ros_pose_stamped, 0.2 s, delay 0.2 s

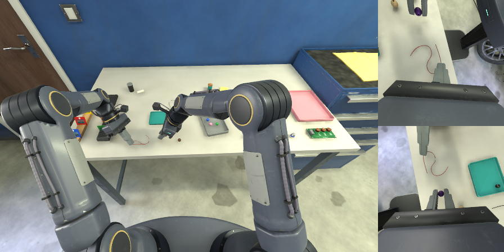R 502 139 52, 3 51 -86, 100 -9 -1, 15. L 471 277 35, -35 -46 -82, -93 26 25, 0. Camera 51 3 653, 64 1 -76, 2 -100 0
right_pose: {position: {x: 0.5019, y: 0.1391, z: 0.0521}, orientation: {x: -0.711, y: -0.650, z: -0.193, w: 0.185}}
right_gripper: {position: 0.0151}
left_pose: {position: {x: 0.4711, y: 0.2773, z: 0.0354}, orientation: {x: 0.604, y: -0.737, z: 0.072, w: 0.295}}
left_gripper: {position: 0.0000}

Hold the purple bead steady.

right_pose: {position: {x: 0.4791, y: 0.1778, z: 0.0401}, orientation: {x: -0.652, y: -0.707, z: -0.184, w: 0.203}}
right_gripper: {position: 0.0096}
left_pose: {position: {x: 0.4711, y: 0.2771, z: 0.0353}, orientation: {x: 0.604, y: -0.737, z: 0.072, w: 0.295}}
left_gripper: {position: 0.0004}
